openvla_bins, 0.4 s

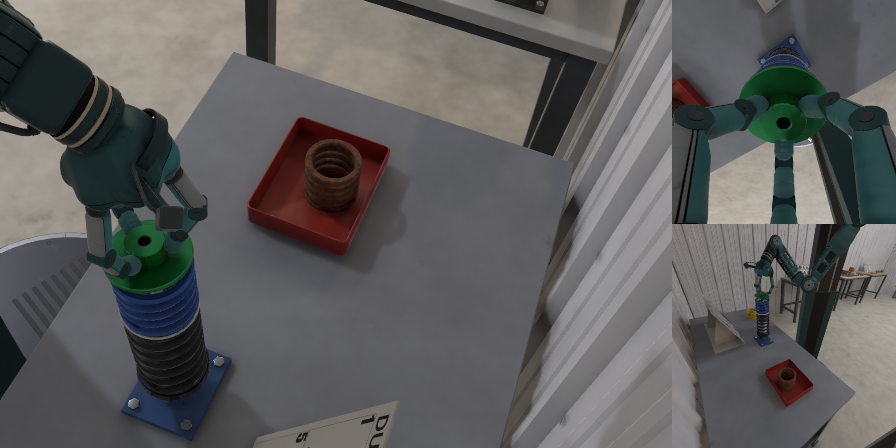R -183 17 752, 0 64 77, -99 8 -7, 33, tips 0 -24 152, 21 12 152, -22 13 152. Base. Camera 986, 7 -57 -82

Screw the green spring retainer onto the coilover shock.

128 130 128 146 116 138 30 128 128 128 128 128 128 128 128 128 128 128 128
